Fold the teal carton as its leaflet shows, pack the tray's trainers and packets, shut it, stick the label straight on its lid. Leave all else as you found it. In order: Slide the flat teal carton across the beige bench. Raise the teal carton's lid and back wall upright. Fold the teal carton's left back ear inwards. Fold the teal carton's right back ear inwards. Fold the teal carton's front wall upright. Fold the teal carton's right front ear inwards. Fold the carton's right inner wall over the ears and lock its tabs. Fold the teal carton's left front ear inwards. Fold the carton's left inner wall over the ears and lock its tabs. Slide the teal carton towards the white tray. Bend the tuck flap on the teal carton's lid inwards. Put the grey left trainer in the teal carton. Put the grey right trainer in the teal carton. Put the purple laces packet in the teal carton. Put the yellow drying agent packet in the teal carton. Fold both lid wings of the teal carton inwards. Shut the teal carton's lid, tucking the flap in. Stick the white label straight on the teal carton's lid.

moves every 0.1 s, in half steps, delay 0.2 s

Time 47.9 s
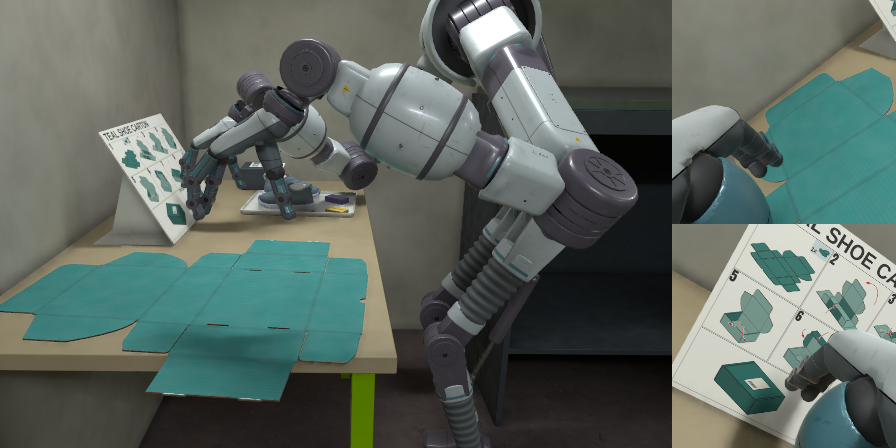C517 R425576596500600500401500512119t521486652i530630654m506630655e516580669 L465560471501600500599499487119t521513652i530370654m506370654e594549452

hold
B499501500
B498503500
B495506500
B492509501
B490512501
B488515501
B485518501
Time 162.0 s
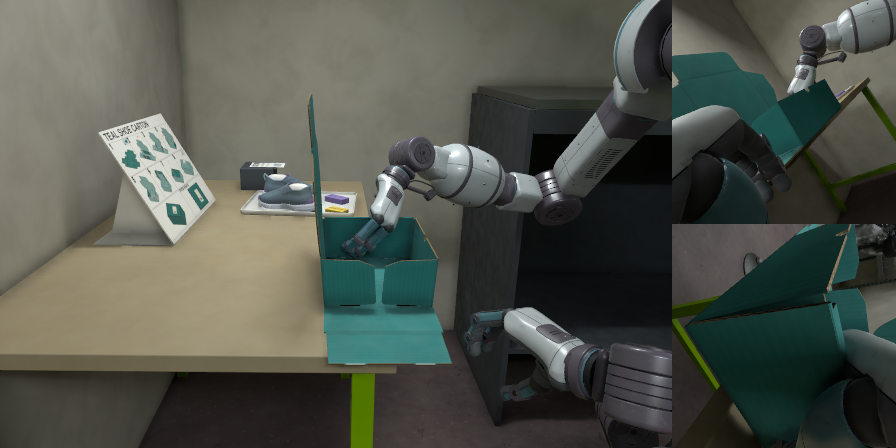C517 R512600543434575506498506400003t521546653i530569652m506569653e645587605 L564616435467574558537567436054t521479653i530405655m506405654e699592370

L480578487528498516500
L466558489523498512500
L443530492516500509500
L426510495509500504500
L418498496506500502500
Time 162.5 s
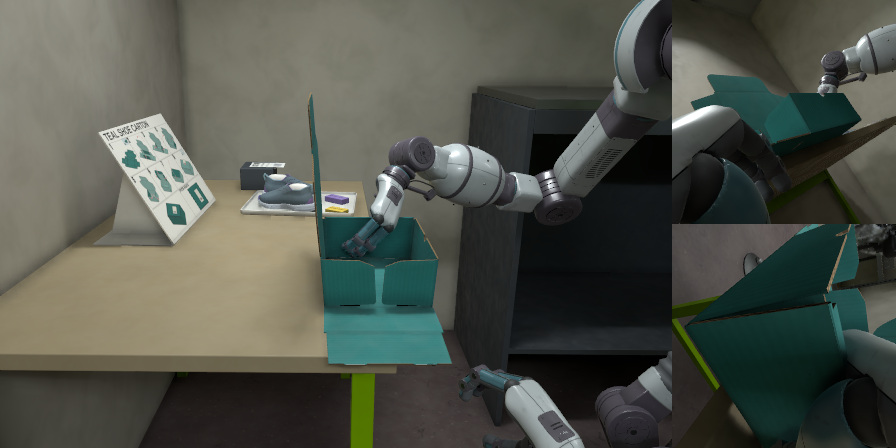C517 R512600543434575506498506400003t521546653i530569652m506569653e645587605 L557631432456552573527585455054t521479653i530405655m506405654e692603389

L422492497506500502500
L441476498e450508493
L462458501502498501500e475500486
L483442502
L494430505
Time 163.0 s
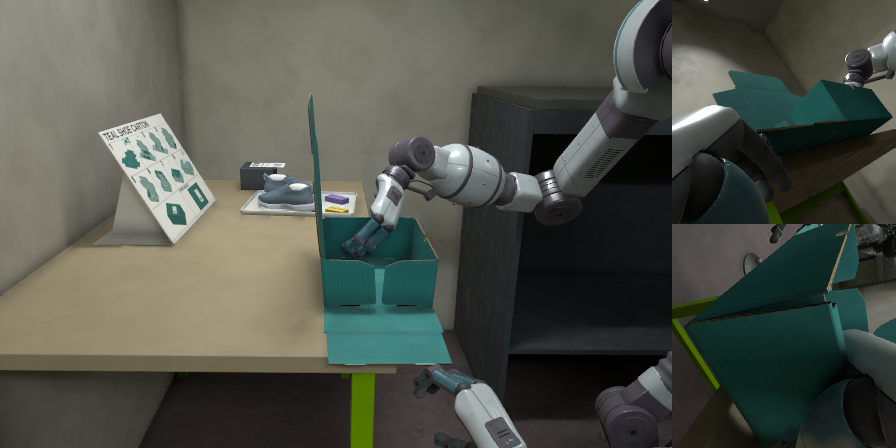C517 R512600543434575506498506400003t521546653i530569652m506569653e645587605 L541626432455548576525588459054t521479653i530405655m506405654e676606388

L496426505
L495426506
L493430512500504500500e492492474
L488430519500508500500e480490467
L485432524500510500500m500500501
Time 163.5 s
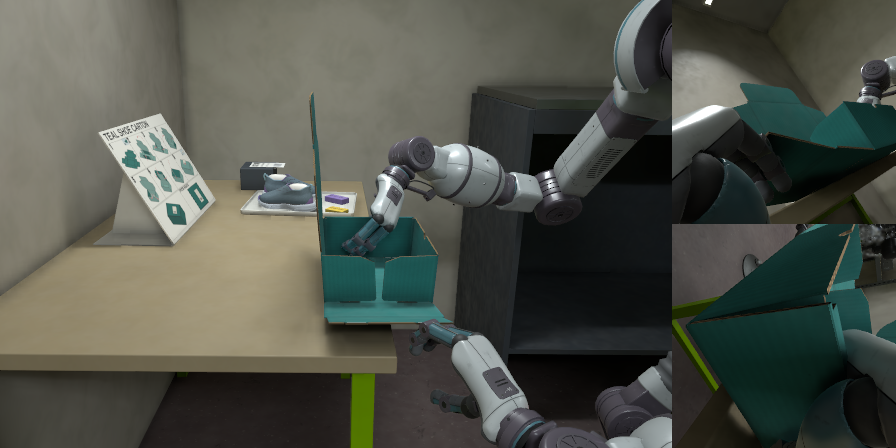C517 R512600543434575505498505400003t521546653i530569652m506569653e645587605 L540607433456548576525588459054t521479653i530405655m506405654e677604383

L482432527500510500500
L480436533497512500500
L478440536496516502500
L476444545496520505500m499499500
L474450548497522508500
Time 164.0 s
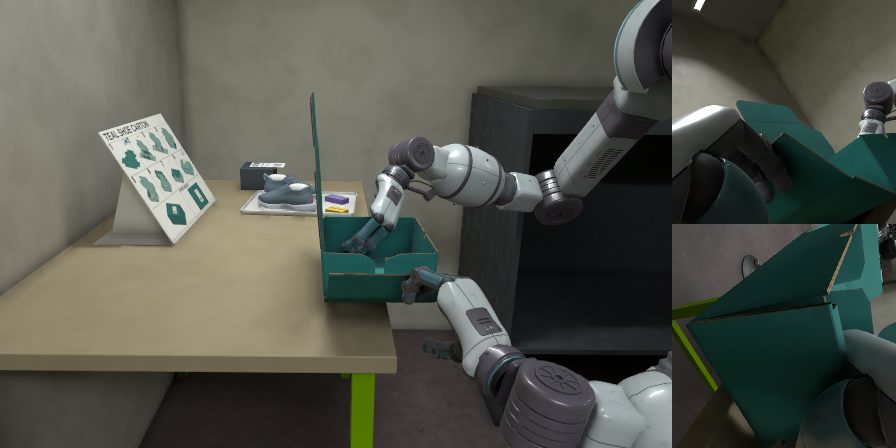C517 R512600543434575504498504400003t521546653i530569652m506569653e645587605 L536591440462549578521587455054t521479653i530405655m506406655e669603377

L472454554497522508500m500498499
L471460556497522508500
L467468560497518508500e418496503
L465478563497516508500
L463484565498514509500
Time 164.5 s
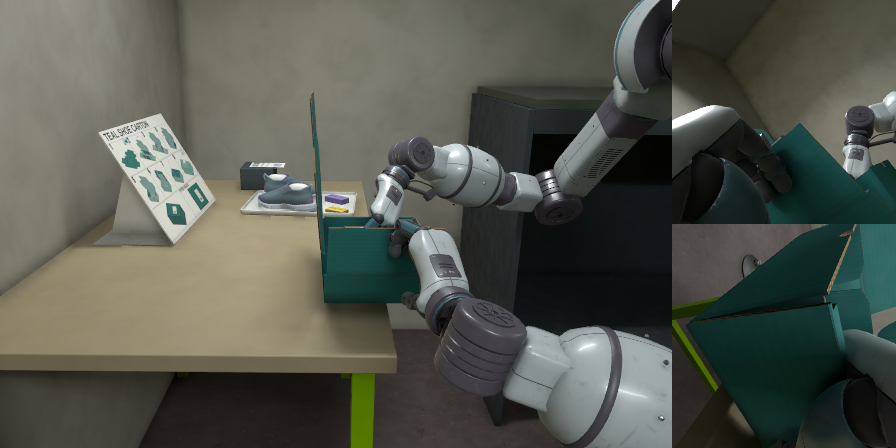C517 R512600543434575505498505400003t521546653i530569652m506569653e645587605 L530578455475550583505586449054t521479653i530406654m506404654e645601374

L462488564497514510500m500501500
L464500561496512512500
L469512557496512512500i500498500
L475524554496512512500
L477526550492512511500
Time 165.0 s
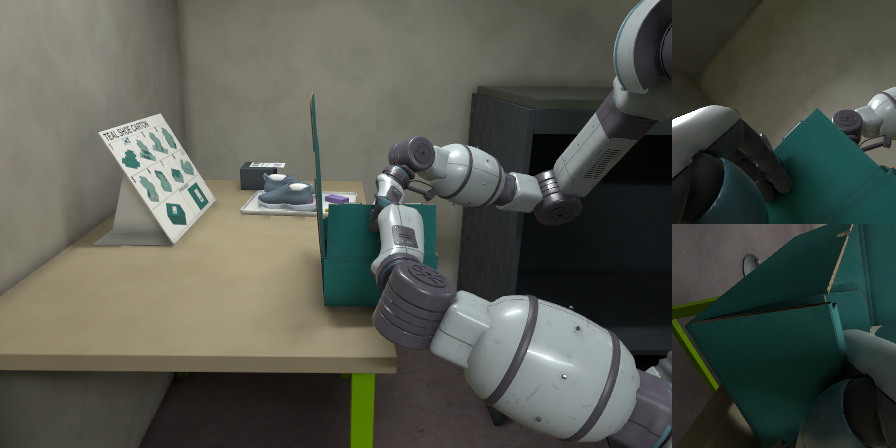C517 R512600543434575505498505400003t521546653i530569652m506569653e645587605 L522576471481550584490585448054t521479653i530405654m506405654e627601382

L480524540484506511500
L484520531474498511500
L488520523467492510500
L490516520466488509500i500502500
L491518518464486508500
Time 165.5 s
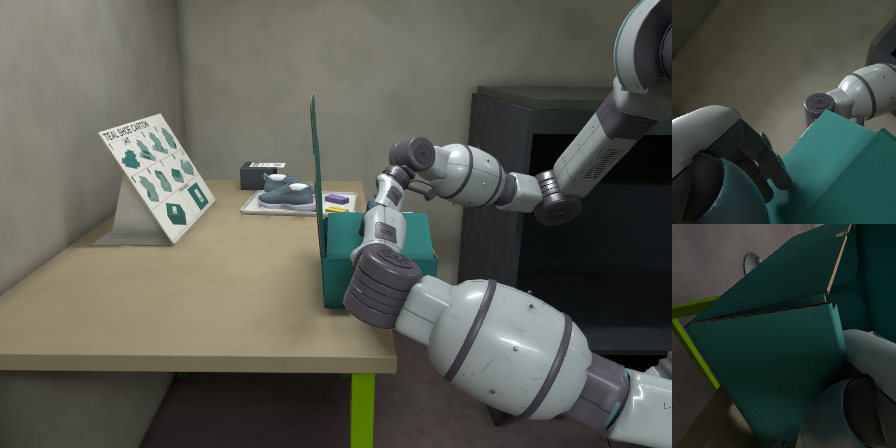C517 R512600543434575506498506400003t521546653i530569652m506569653e645587605 L518582479480559578480576438055t521480653i530403654m506405654e619600384

L492518517463486509500i500503500
L491518516463488509500i500503500
L491522516464488508500i500504500
L489524514464486505500
L488528513465484503500t500498500i500501500m500501500
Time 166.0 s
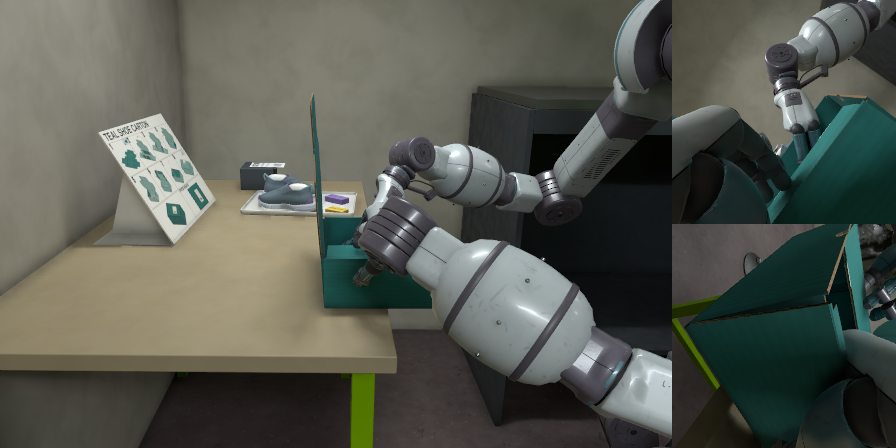C517 R512600543434575506498506400003t521546653i530569652m506569653e645587605 L516587482466580550483547414054t521480653i530404654m506405654e613593375

L488528513463484502500t500495500i500499500m500504500
L490532513464484501500i500498500
L490534513463484499500t500495500m500504500
L493534512463484499500t500496500m500504500
L492526511466488499500t500496500m500504500
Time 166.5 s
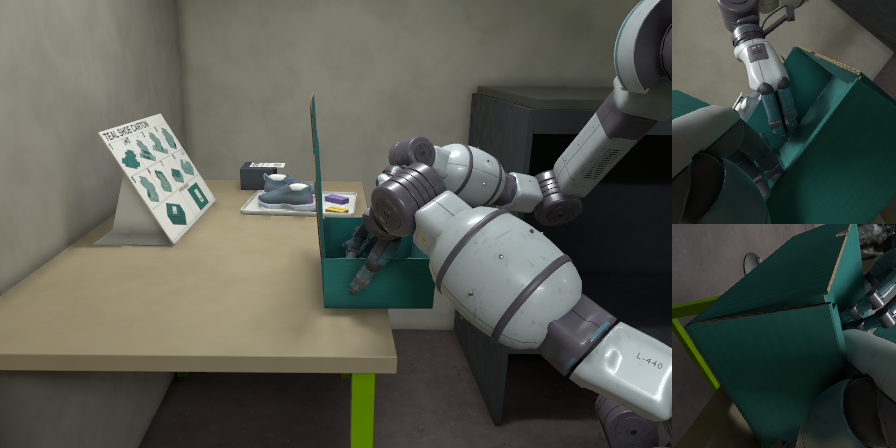C517 R512600543434575506498506400003t521546653i530569652m506569653e645587605 L514594484460590518495517402048t521475653i530403654m506409654e604589376

L494522508466492499500t500496500m500499501
L496516505468494499500t500501500m500499501
L498512503468496499500t501495499i500504500m500502500
L497510500471498498500
L497510500476498499500
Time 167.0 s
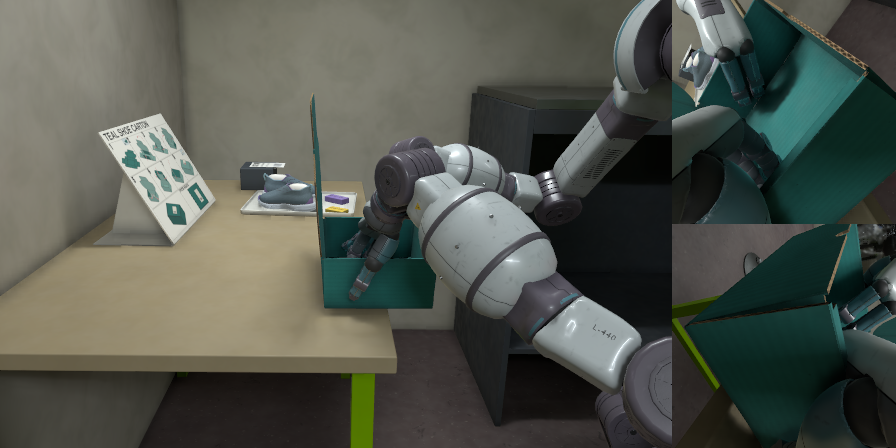C517 R512600543434575506498506400003t521546653i530569652m506569653e645587605 L513599484460591488503488401044t521471653i530404654m506410655e594586382

L497510498490498500500t500496500i500503500m500502500
L496508495503500500500m500502500
L497508490510500500500t500495499i500503499m500503499
L496506492513498500500t500495499i500504500m500504500
L498506493513498500500t500496499
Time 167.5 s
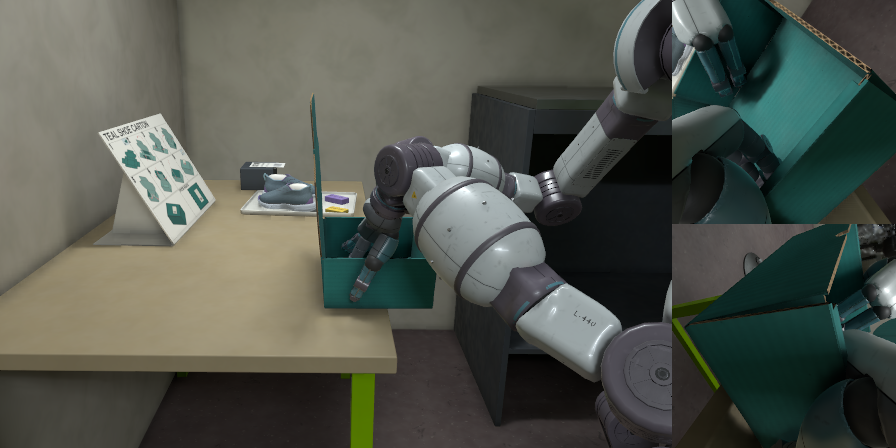C517 R512600543434575506498506400003t521546653i530569652m506569653e645587605 L513600483460590481504481402034t522465653i530409654m506413654e592585383

L498506493513500500500t500497500i500503500m500503500
L497506490513500500500t501495499i500504499m500504499
L497508490513498500500t501495499i500505499m500505498
Lt501495499i500506499m500506498
L496506495t501495499i500507499m500507498
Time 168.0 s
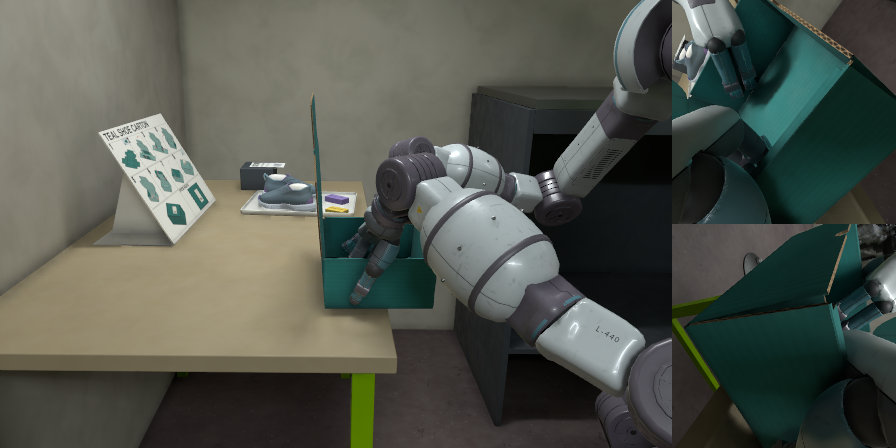C517 R512600543434575506498505400003t521546653i530569652m506569653e645588605 L513601482460591492505493400028t522461652i530411654m506414655e598587379

L495506496500500500500t501495499
Lt501494499i500507499m501508498
Lt501493498i500508498
L496504495504498501500t501492498
L496504495510498500500t501491498i499509499m500508498
L498504493513500502500t501490498i499509499
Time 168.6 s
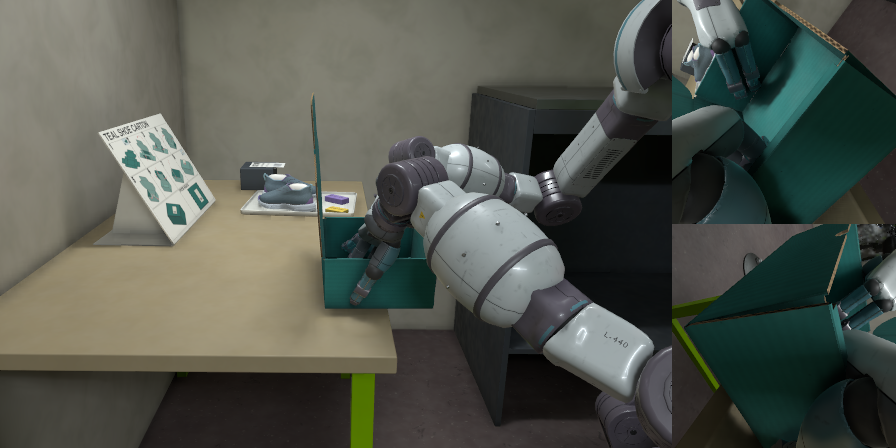C517 R512600542434575506498505400003t521546653i530569652m506569653e645588605 L513601482460591493505494400026t522460652i530412654m506415654e599587378

L496504495513500502500t502489497i500510498m500510497
L496504495513500502500t502488497i500512497m500511497
L496502495513500502500t503487496m500512496
L496502495513500502500t503487496i499512497m500512496
L498502496513498502500t503486496i499513497m500513496
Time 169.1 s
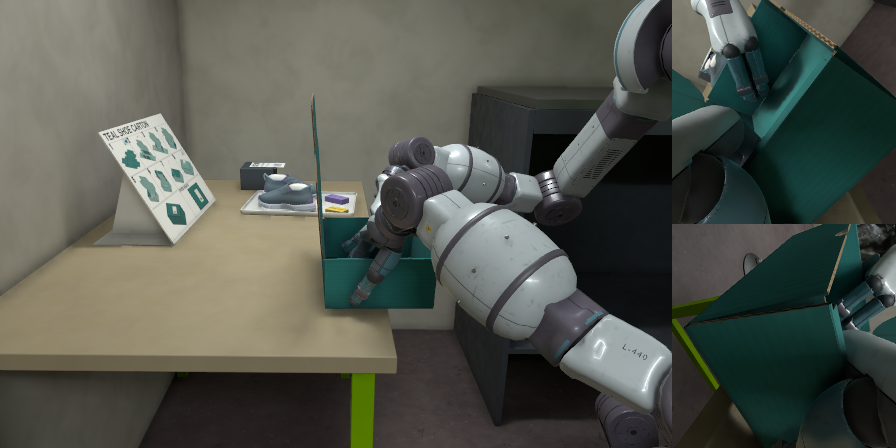C517 R512600542434575506498505400003t521546653i530569652m506569653e645588605 L513601481458591503505505400023t521458651i530413654m506415655e605589375

L497502498513498502500
L498500499513500502500t504485496i500511497m501512496
L497500500509500502500t505484495i500510497m501512495
Lt505484495i500510497m500512495
Lt505483495i500510497m500512495
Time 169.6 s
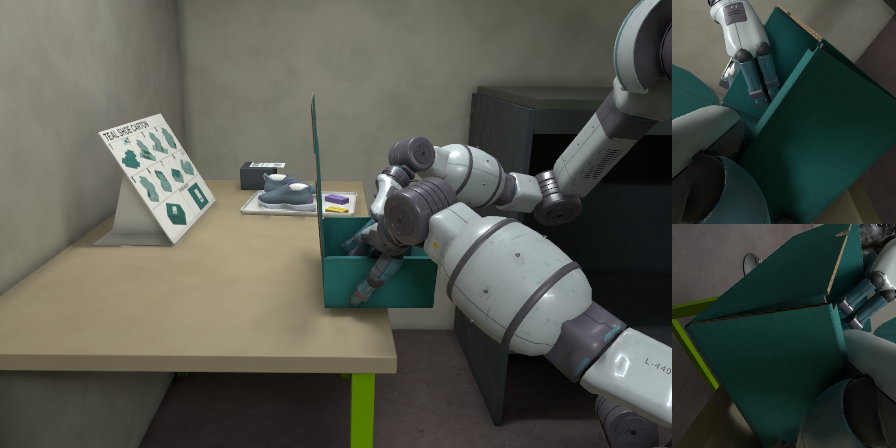C517 R512600542434575505498505400003t521546653i530569652m506569653e645587605 L513601480457589512505515401014t521454650i530420653m506419655e610590373

Lt505483494m500512495
Lt505482494i500508498m501511496
Lt505481493i500508497m500511495
Lt505480493
Lt505478492i499508498m500511496
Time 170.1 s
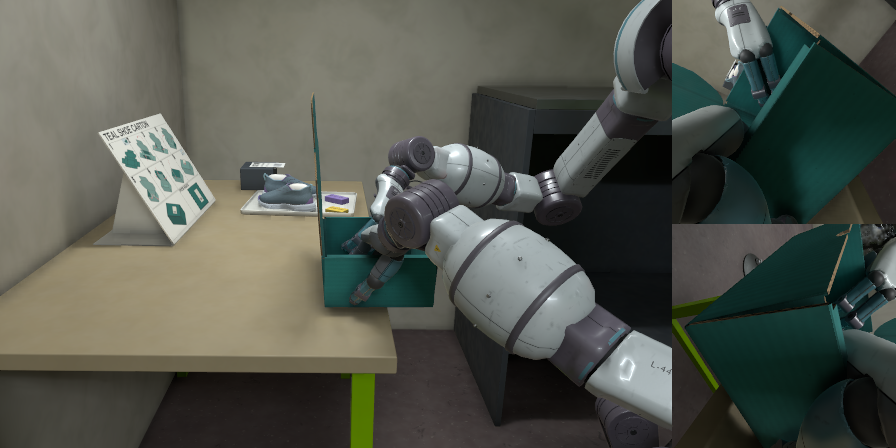C517 R512600543434575505498505400003t521546653i530569652m506569653e645587605 L513601480456589512506516401005t521451650i530427652m506425654e610590373

L500504507502500504500t505477491m501511495
L502504504501498508500t505476490i500508497
L502506501499498514500i500509496m501512494
L502504501498498516500t506475489
L501504498498498516500i500510496m500513493
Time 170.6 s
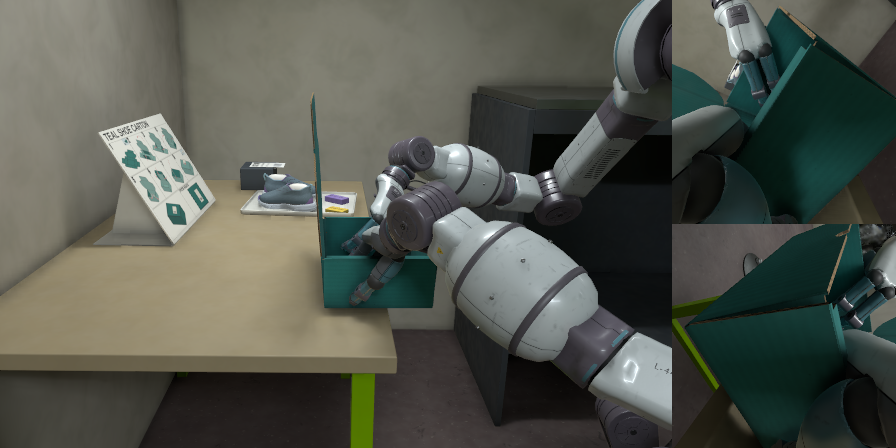C517 R512600543434575506498505400003t521546653i530569652m506569653e645587605 L513601480453588512505516402004t521451650i530427652m506425654e612591372

L501504496498496516500t505475489i500511496m500514493
L501504496500496517500t505473488i500514495m501516492
L499506494498496519500e538514499
L498508493498498519500
L498508493m500518491
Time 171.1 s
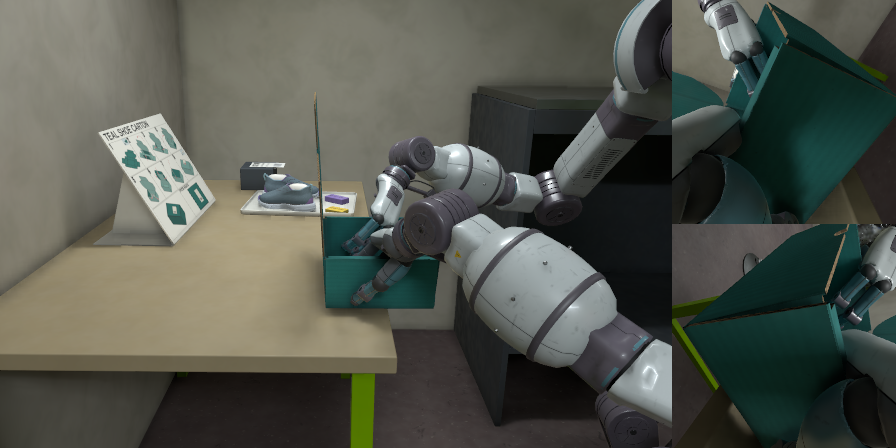C517 R512600543433574505498505400003t521546653i530569652m506569653e645587605 L514601479443582510506516401003t522449650i531426652m506424655e617593371

hold
hold
L494512495t504478490i498514495m500516492
L494514495498500513500t503484494i499510497m500514493
L491516496t503487496i499507498m500513494
L491518496496500515500t503490497i500505499m500512494
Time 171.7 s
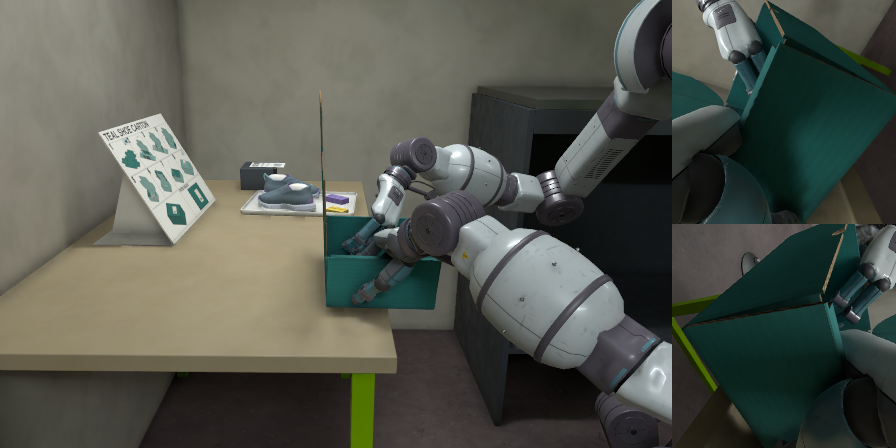C517 R512600542432574505498505400003t520546652i530569652m506570653e646587605 L514601479442581509506515401003t523448650i530426652m507423655e618593372

L492522497495500516500t502492497i499504499
L492526497496500519500t500491497i499505499m500508497
L494530495496500522500t500492497i499504499
L495534496495500524500t500493498
L494538498494500525500i500504499
